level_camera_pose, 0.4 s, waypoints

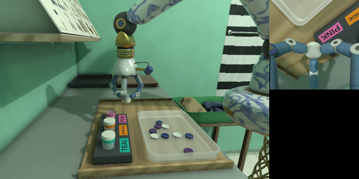R -28 203 560, 1 100 1, -89 1 -45, 28, tips 0 -23 132, 18 10 132, -19 10 132. Base. Camera 1092, 1 28 96, 100 -2 0
R493551390501600501411501455028t500500500i500500500m500500500 B500500500

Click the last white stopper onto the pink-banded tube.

R481553379500600501411500455013t500505497i493496495m506495495
